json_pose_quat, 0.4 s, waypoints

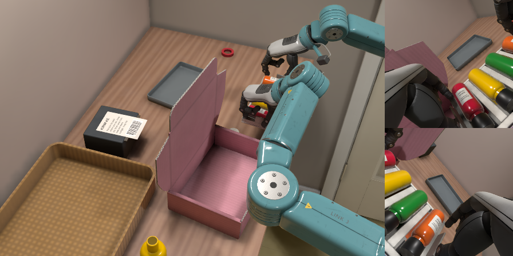R 737 -133 130, 9 -6 -99, 90 42 6, 21, tips 14 22 124, 15 72 125, 6 43 74. L 671 47 128, 9 -7 -99, -97 -23 -7, 24, tips 10 -19 124, 16 -73 126, 6 -43 74. Base. Camera 173 821 960, 49 -53 -69, -73 -69 1
{"right": {"position": [0.737, -0.133, 0.130], "rotation": [0.054, 0.537, 0.842, 0.002], "gripper": 0.021, "thumb": [0.014, 0.022, 0.124], "index": [0.015, 0.072, 0.125], "middle": [0.006, 0.043, 0.074]}, "left": {"position": [0.671, 0.047, 0.128], "rotation": [0.001, 0.781, -0.622, 0.058], "gripper": 0.024, "thumb": [0.010, -0.019, 0.124], "index": [0.016, -0.073, 0.126], "middle": [0.006, -0.043, 0.074]}, "base": [0.000, 0.000, 0.000]}

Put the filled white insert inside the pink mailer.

{"right": {"position": [0.735, -0.125, 0.131], "rotation": [0.052, 0.538, 0.841, 0.005], "gripper": 0.017, "thumb": [0.028, 0.025, 0.124], "middle": [0.006, 0.043, 0.075]}, "left": {"position": [0.672, 0.041, 0.131], "rotation": [0.004, 0.783, -0.620, 0.062], "gripper": 0.009, "thumb": [0.033, -0.025, 0.123], "index": [0.016, -0.072, 0.126]}, "base": [-0.006, 0.011, 0.024]}
